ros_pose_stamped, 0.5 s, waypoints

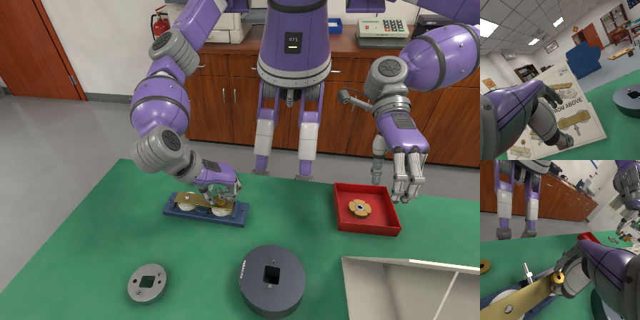R 523 -121 62, 0 -1 -100, -58 82 -1, 22, tips 15 28 124, 24 65 126, 6 65 125, -10 40 66. L 530 218 172, 42 2 -91, -88 -22 -41, 66, tips 15 -6 124, 24 -87 126, 6 -87 125, -10 -40 66. Base. Camera 912 40 534, -74 -20 -65, -22 97 -5
right_pose: {position: {x: 0.5227, y: -0.1213, z: 0.0623}, orientation: {x: 0.304, y: -0.953, z: 0.003, w: 0.002}}
right_gripper: {position: 0.0218}
right_thumb: {thumb_x: 0.0150, thumb_y: 0.0282, thumb_z: 0.1242}
right_index: {index_x: 0.0244, index_y: 0.0646, index_z: 0.1258}
right_middle: {middle_x: 0.0065, middle_y: 0.0655, middle_z: 0.1254}
right_ring: {ring_x: -0.0098, ring_y: 0.0403, ring_z: 0.0656}
left_pose: {position: {x: 0.5297, y: 0.2178, z: 0.1722}, orientation: {x: -0.765, y: 0.608, z: -0.160, w: 0.143}}
left_gripper: {position: 0.0663}
left_thumb: {thumb_x: 0.0147, thumb_y: -0.0059, thumb_z: 0.1242}
left_index: {index_x: 0.0239, index_y: -0.0875, index_z: 0.1256}
left_middle: {middle_x: 0.0059, middle_y: -0.0870, middle_z: 0.1252}
left_ring: {ring_x: -0.0099, ring_y: -0.0401, ring_z: 0.0655}
base: {forward: 0.0000, left: 0.0000, turn_left: 0.000}

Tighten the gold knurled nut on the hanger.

right_pose: {position: {x: 0.5238, y: -0.1223, z: 0.0607}, orientation: {x: -0.183, y: -0.983, z: 0.004, w: -0.001}}
right_gripper: {position: 0.0044}
right_thumb: {thumb_x: 0.0168, thumb_y: 0.0441, thumb_z: 0.1198}
right_index: {index_x: 0.0223, index_y: 0.0552, index_z: 0.1235}
right_middle: {middle_x: 0.0063, middle_y: 0.0567, middle_z: 0.1230}
right_ring: {ring_x: -0.0098, ring_y: 0.0404, ring_z: 0.0603}
left_pose: {position: {x: 0.5296, y: 0.2176, z: 0.1720}, orientation: {x: -0.765, y: 0.608, z: -0.160, w: 0.144}}
left_gripper: {position: 0.0661}
left_thumb: {thumb_x: 0.0148, thumb_y: -0.0060, thumb_z: 0.1243}
left_index: {index_x: 0.0239, index_y: -0.0873, index_z: 0.1256}
left_middle: {middle_x: 0.0059, middle_y: -0.0864, middle_z: 0.1252}
left_ring: {ring_x: -0.0099, ring_y: -0.0403, ring_z: 0.0653}
